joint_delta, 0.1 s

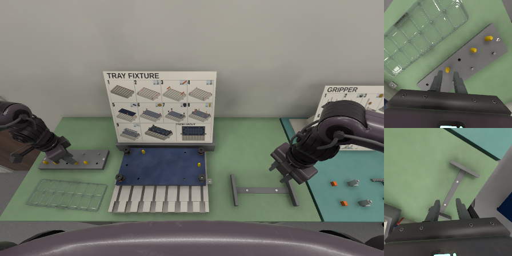R joints 112 79 -126 133 -76 -7 21, 320 -300 136, 0 0 -100, -86 -52 0, 38. L joints 97 78 -123 86 -64 3 53, 410 508 64, 0 0 -100, 71 71 0, 26. Torso joints 823. Base. Head 0 54. Camera 128 1 674, 59 0 -81, 0 -100 0

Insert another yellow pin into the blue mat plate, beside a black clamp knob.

R500499500500500500500500 L482490497491520503502500
